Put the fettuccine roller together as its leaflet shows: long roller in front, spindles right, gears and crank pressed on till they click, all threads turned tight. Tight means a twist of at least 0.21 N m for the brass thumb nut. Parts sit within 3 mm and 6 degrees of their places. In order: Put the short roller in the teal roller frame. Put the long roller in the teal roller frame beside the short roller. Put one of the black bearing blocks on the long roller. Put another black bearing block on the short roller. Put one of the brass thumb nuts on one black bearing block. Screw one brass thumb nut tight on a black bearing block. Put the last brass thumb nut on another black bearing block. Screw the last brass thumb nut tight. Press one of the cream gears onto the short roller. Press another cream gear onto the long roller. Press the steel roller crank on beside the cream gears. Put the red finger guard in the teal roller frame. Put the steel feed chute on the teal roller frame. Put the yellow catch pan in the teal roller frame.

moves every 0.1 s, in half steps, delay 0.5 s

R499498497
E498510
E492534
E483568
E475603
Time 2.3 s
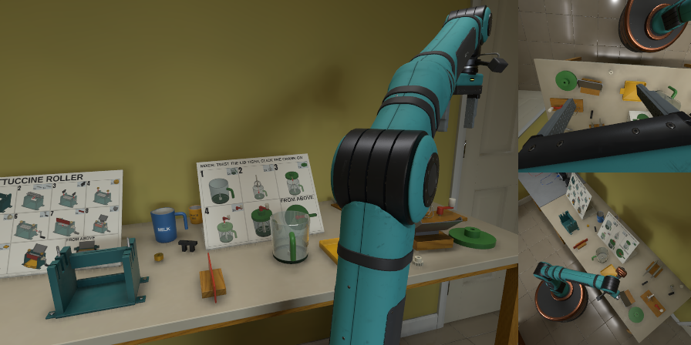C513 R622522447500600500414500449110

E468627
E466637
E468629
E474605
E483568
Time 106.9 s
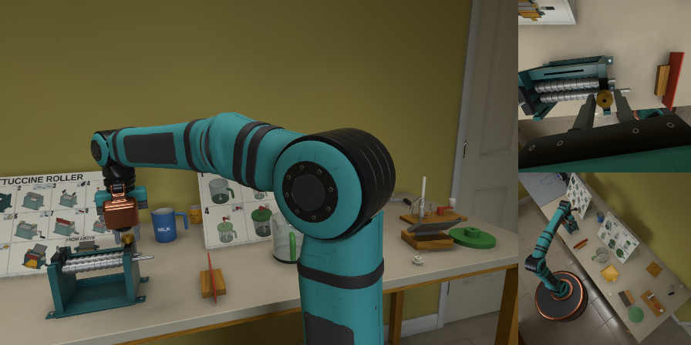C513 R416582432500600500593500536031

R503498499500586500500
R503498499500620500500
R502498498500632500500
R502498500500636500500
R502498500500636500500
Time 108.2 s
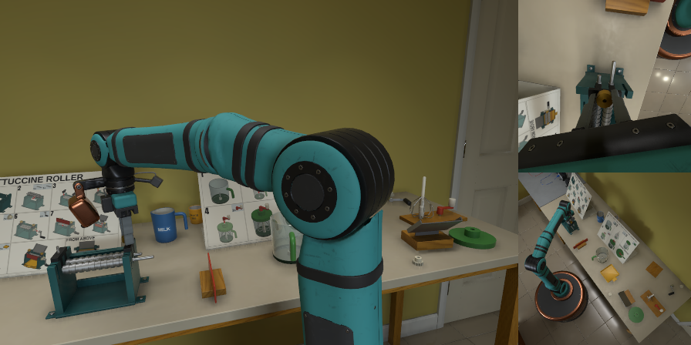C513 R416582432500600500537500407025

R502498499500636500500
R502498499500634500500
R503498500500634500500
R503498499500636500500
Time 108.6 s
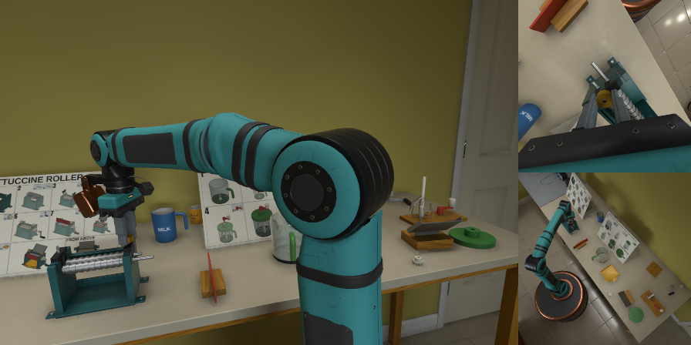C513 R416582432500600500470500405025

R503498499500636500500
R502498500500636500500
R502498500500636500500
R502498500500636500500
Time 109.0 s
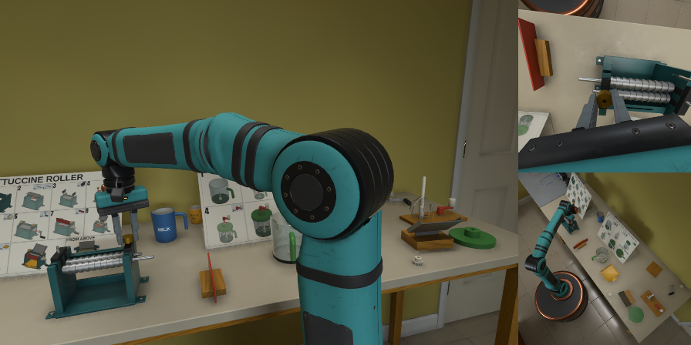C513 R416582432500600500411500454025

R502498499500636500500
R503498501500636500500
R503498500500634500500
R503498499500634500500
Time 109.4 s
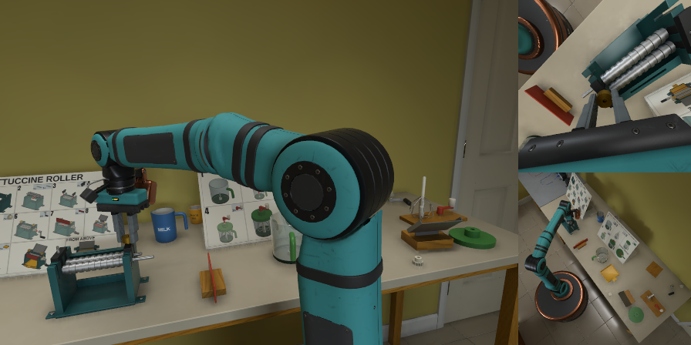C513 R416582432500600500405500530025

R503498499500634500500
R502498500500628500500
R502498500500592500500
R502498500500550500500
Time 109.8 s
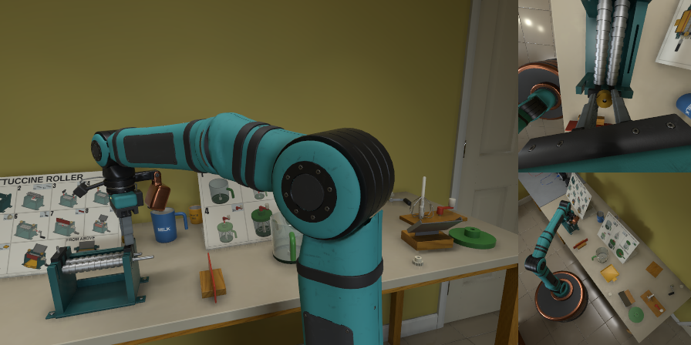C513 R416582432500600500454500589025

hold
hold
hold
R502498499500500500510
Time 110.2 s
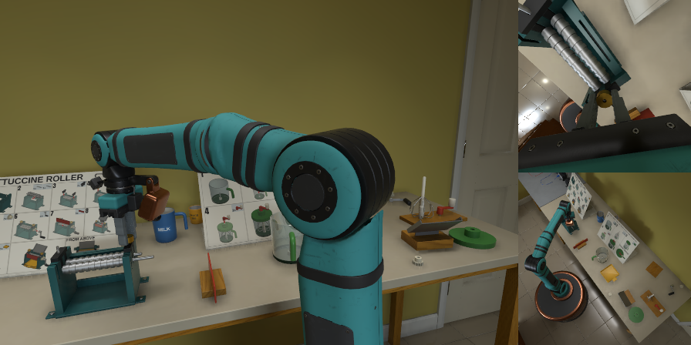C513 R416582432500600500534500594025

R502498499500500500508
hold
hold
hold
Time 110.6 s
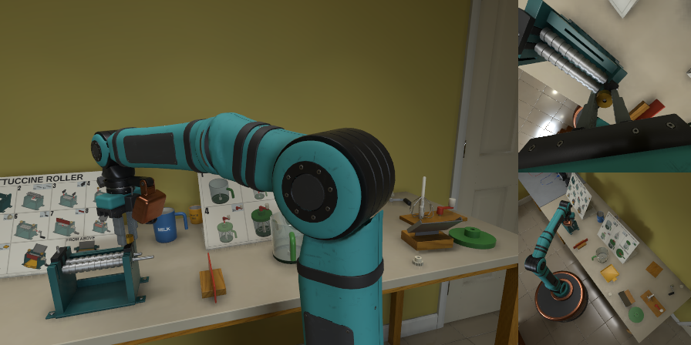C513 R416582432500600500541500591025

hold
R504498498500494500500
R504498498500456500500
R502498499500414500500
R502498499500380500500
R502498500500368500500
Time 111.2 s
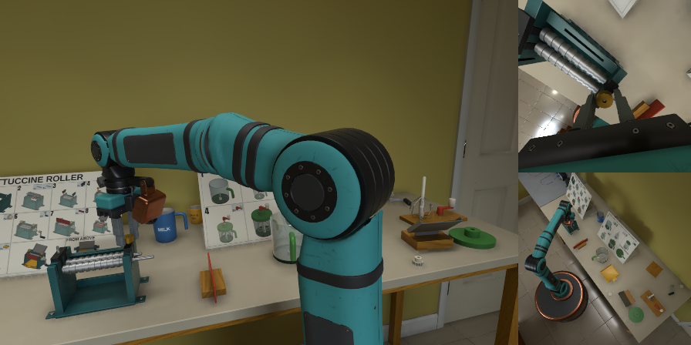C513 R416583432500600500541500591033

R502498500500366500500
R502496498502364500500
R503498499502364501500
R502498497502364501500
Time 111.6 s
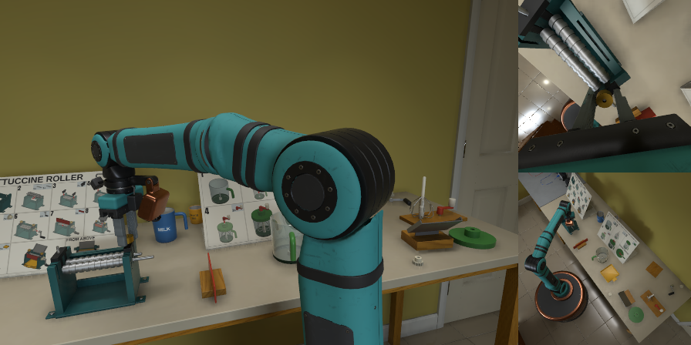C513 R416583432500600500513500599033

R501498499500366500500
R502496499500366500500
R502496499500364500500
R504498499500364502500
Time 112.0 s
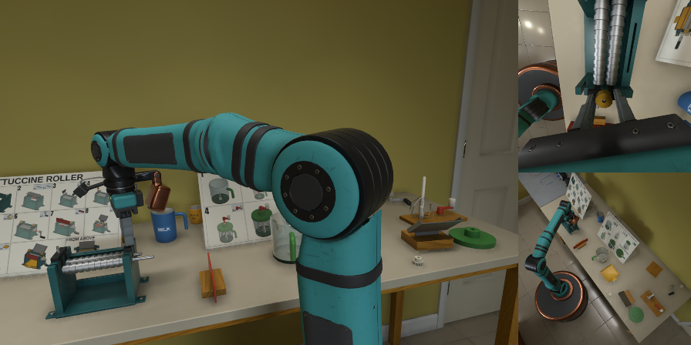C513 R416583432500600500432500573033

R502498500500364502500
R502498498500366500500
R503496499500366500500
R503498499500364500500
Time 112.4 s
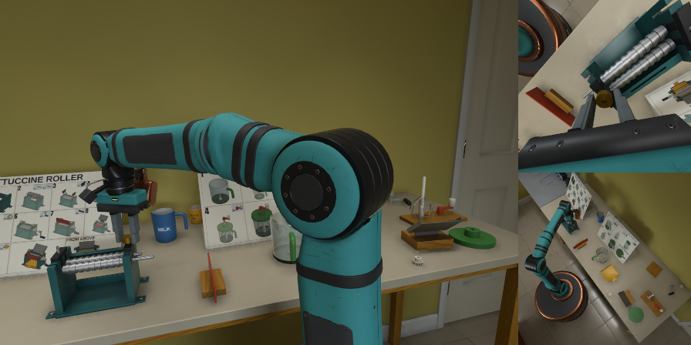C513 R416583432500600500400500504033

R503498500500364500500
R502498499500364500500
R502498499500364500500
R502498500500364500500
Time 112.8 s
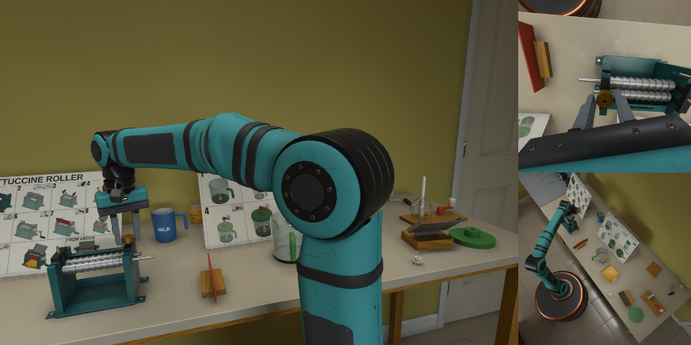C513 R416583432500600500426500433033

R502498500500366500500
R502496498500366500500
R503496499498366499500
R503496499498364499500
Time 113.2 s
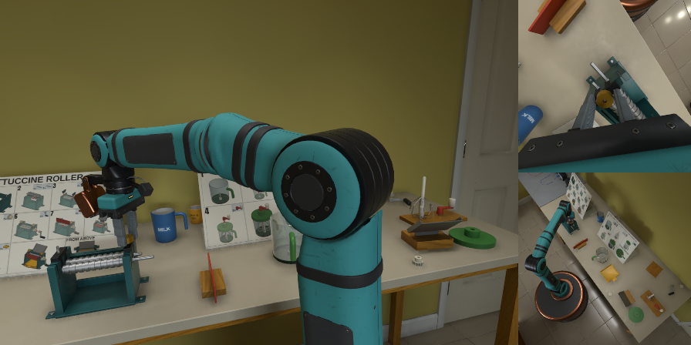C513 R416583432500600500496500400033

R503498500500364500500
R502498499500364500500
R502498499500364500500
R502498500500372500500
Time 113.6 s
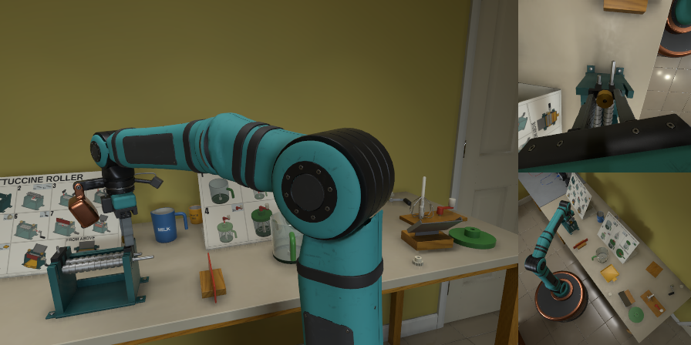C513 R416583432500600501567500426033

R502498500500408500500
hold
hold
hold
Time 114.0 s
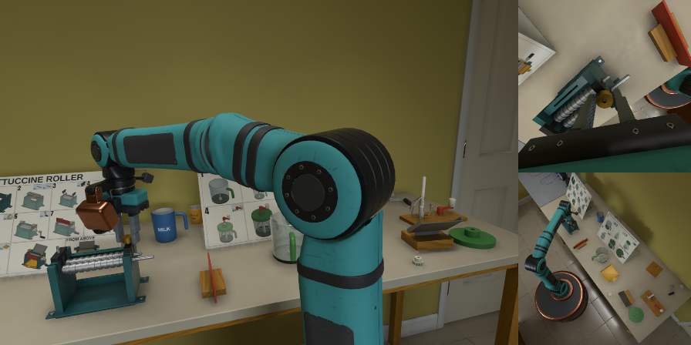C513 R416583432500600500599500486033

R501498498500500500500
R501498498500500500467
hold
hold
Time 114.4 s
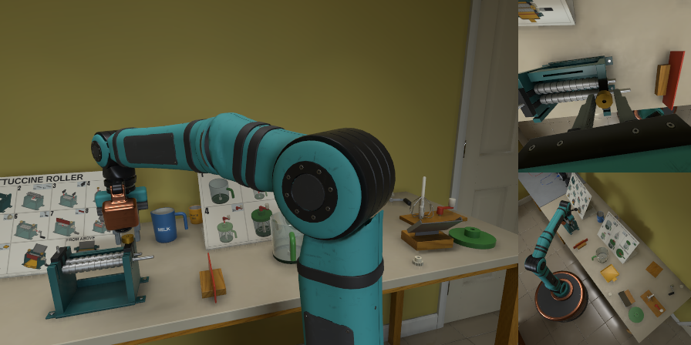C513 R416583432500600500593500536033

hold
hold
hold
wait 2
R503498499500524500500
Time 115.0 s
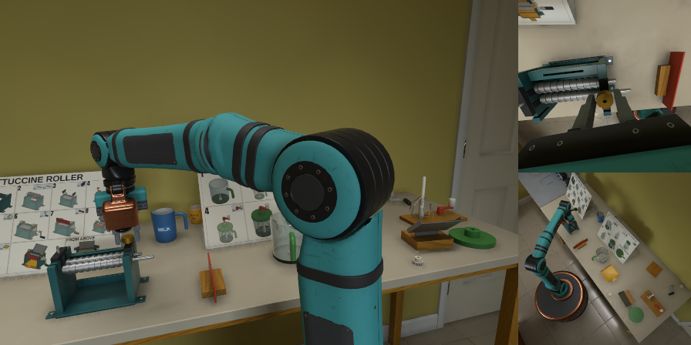C513 R416583432500600500593500536033

R503498499500568500500
R503498499500608500500
R502498499500632500500
R502498498500638500500
R502498498500640500500
R502498499500640500500
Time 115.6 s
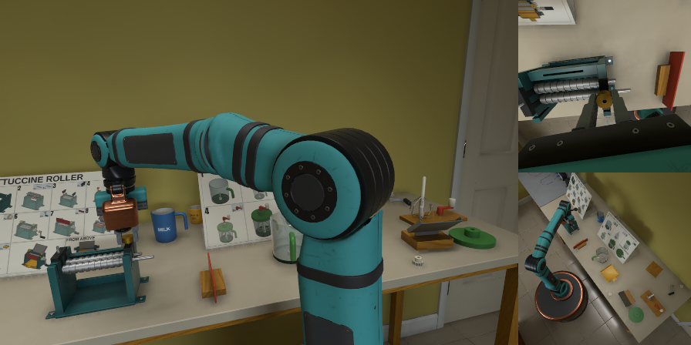C513 R416583432500600500595500530025

R502498499500640500500
R501498499500640500500
R501498498500640500500
R503498499500640500500
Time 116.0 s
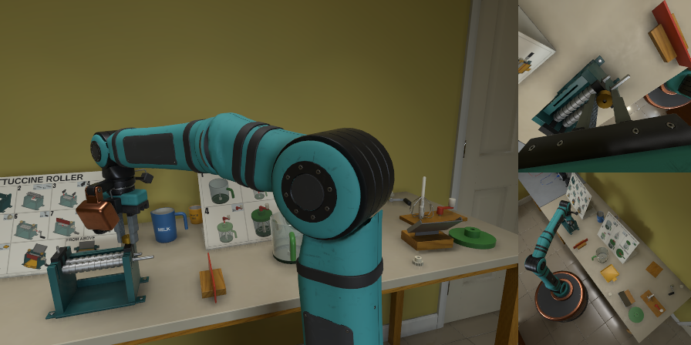C513 R416583432500600500595500468025

R502498498500640500500
R502498500500640500500
R502498500500640500500
R502498499500640500500
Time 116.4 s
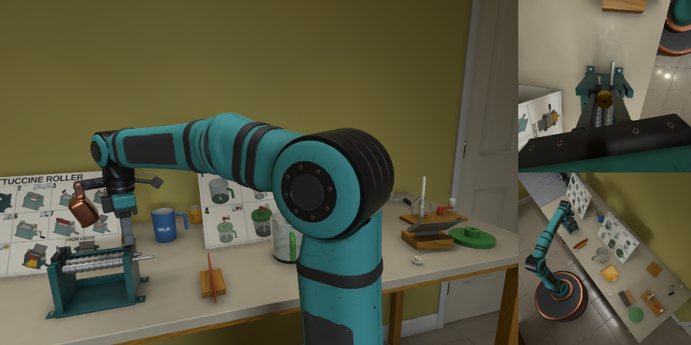C513 R416583432500600500542500409025

R502498499500640500500
R501498499500640500500
R503498499500640500500
R502498501500640500500
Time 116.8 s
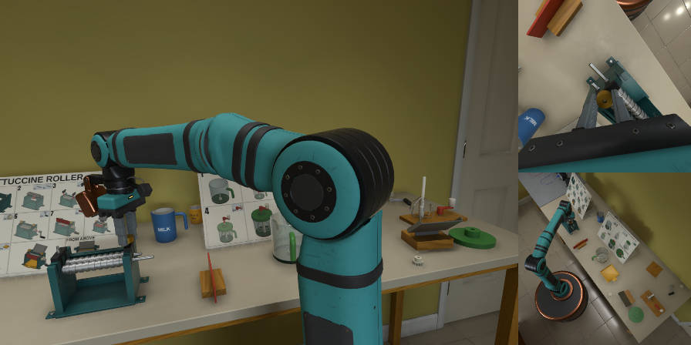C513 R416583432500600500454500411025

R502498500500640500500
R502498500500616500500
R502498500500574500500
hold
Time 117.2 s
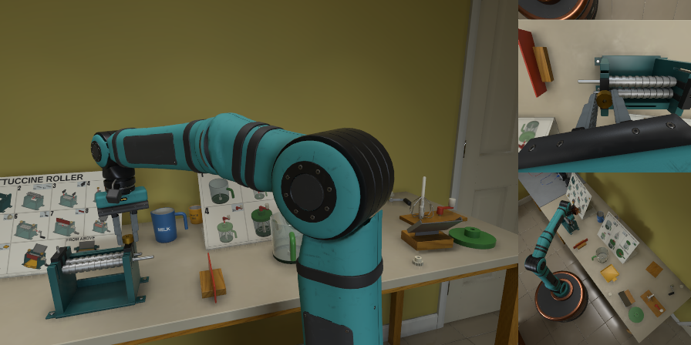C513 R416583432500600500407500463025

hold
hold
hold
R503498501500504500511
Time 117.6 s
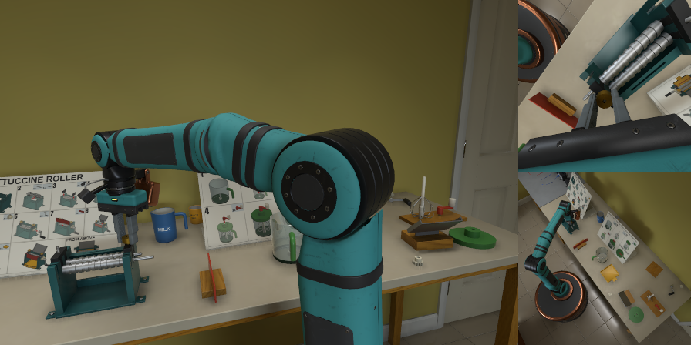C513 R416583432500600500411500545025

hold
hold
hold
R502484499
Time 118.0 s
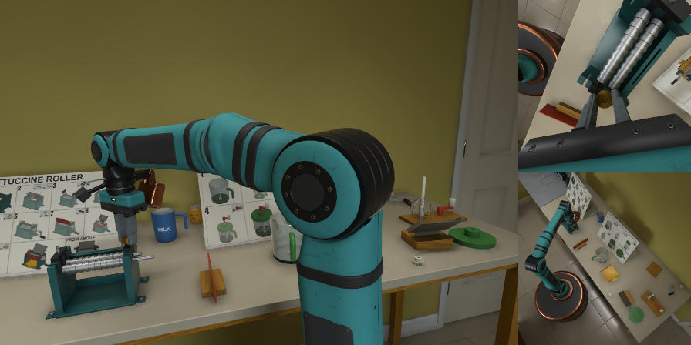C513 R416583432500600500414500551025

R502460499
R502440499
R503434498
R503446498
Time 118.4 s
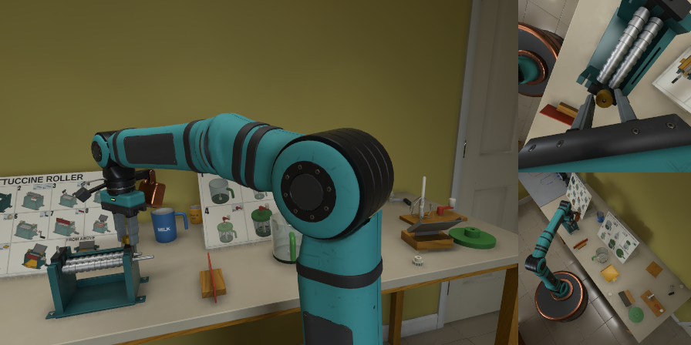C513 R416583432500600500415500552036

R503466498
hold
hold
R502498499
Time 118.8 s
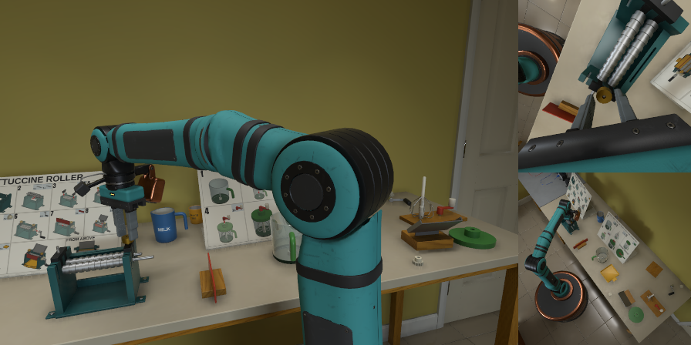C513 R416578432500600500415500553036

hold
hold
hold
R513504502502492503508
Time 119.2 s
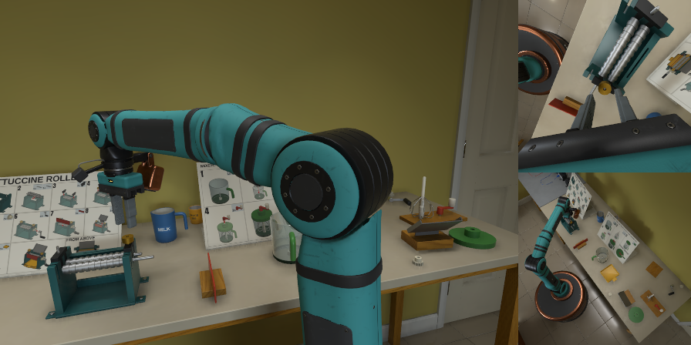C513 R416571432500600500415500553036

R526510508501484506500
R542518512502472511500
R551522517501466513500
R558526520501462515500
R560528521500460515500
R561530519499458515500
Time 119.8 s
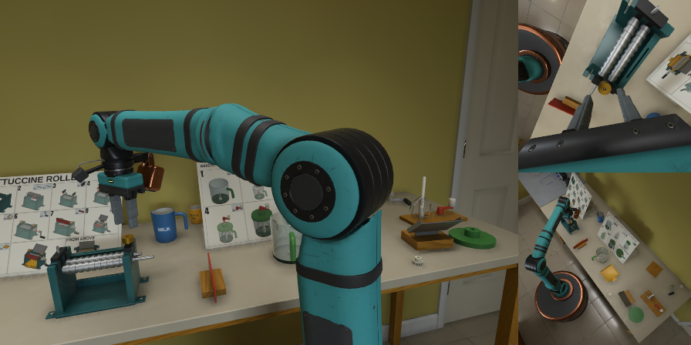C513 R417572433499600500413499549044

R561530520500458515500
R561532520502458516500
R563534519503460516500
R559538519504462516500
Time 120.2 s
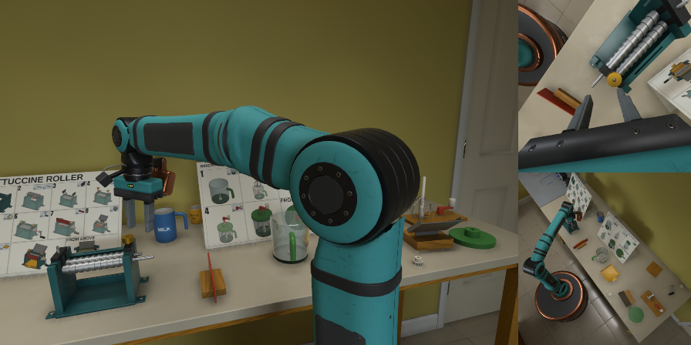C513 R425576435492600499406493533044

R555538516505464516500
R546534514504470512500
R536526510504476510500
R522514506
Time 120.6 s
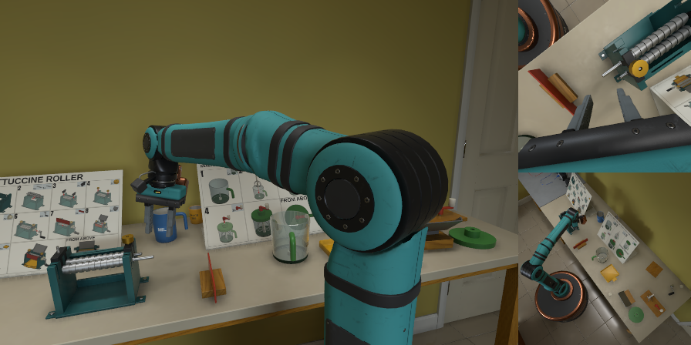C513 R435582439483599496402484510044

hold
hold
R500498498
hold
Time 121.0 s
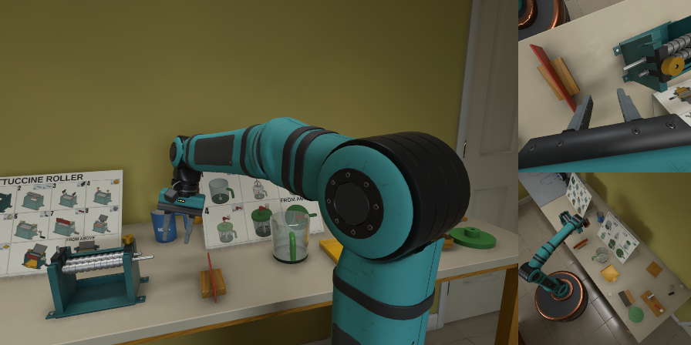C513 R444589442476597494404475488044

hold
hold
hold
R500498498
R498498498
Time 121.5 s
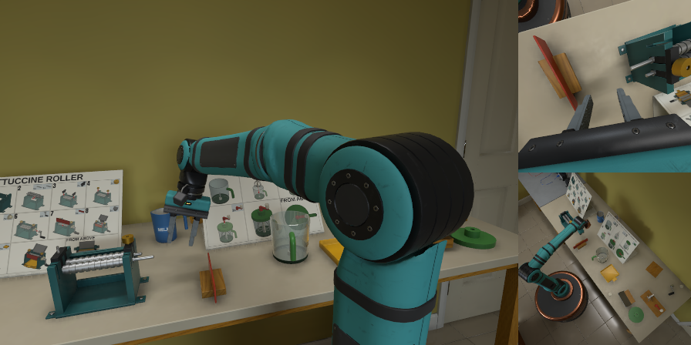C513 R445590443475597494405474485044

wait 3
B500499500
B499491500
B499477500
B498461500
B497449500
B496441500
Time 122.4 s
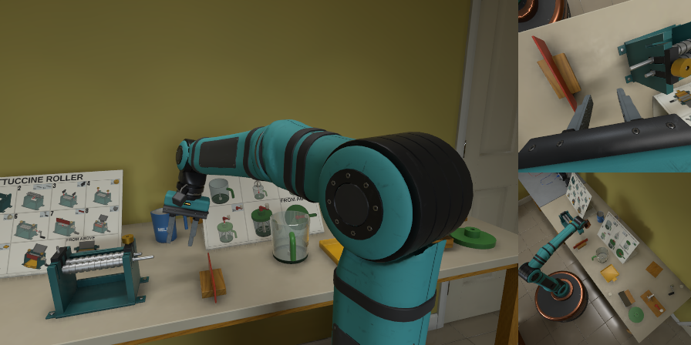C513 R445590442475597494405474485044

R502498498 B496440500
B496444500
B497454500
B498469500
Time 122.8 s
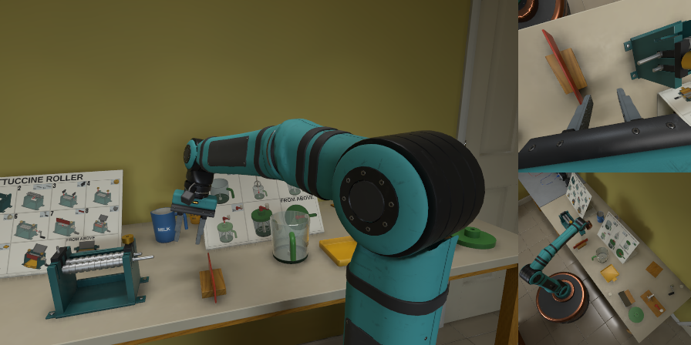C513 R451590446475597494404474485044

B499486500
hold
hold
hold
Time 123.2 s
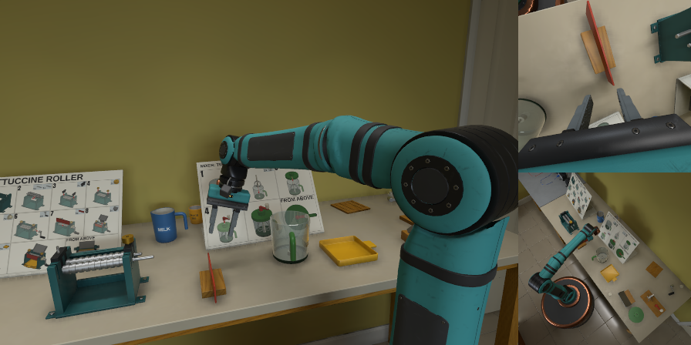C513 R473590457475596494405474485044

hold
hold
hold
R515486519501492504500
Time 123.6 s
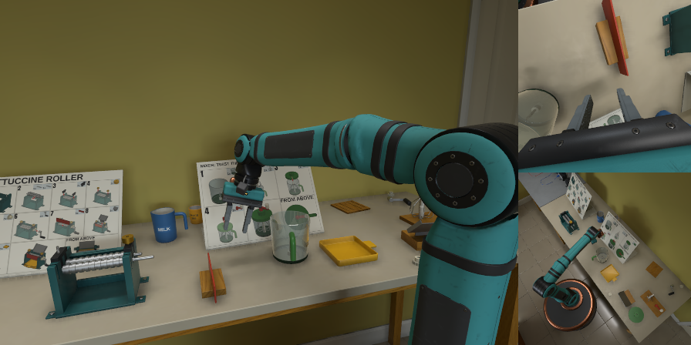C513 R480590460475596494405474485044

R532472539503484509500
R554456567504472513500
R569448585505466515500
R581446591507464516500
R592450590508466515500
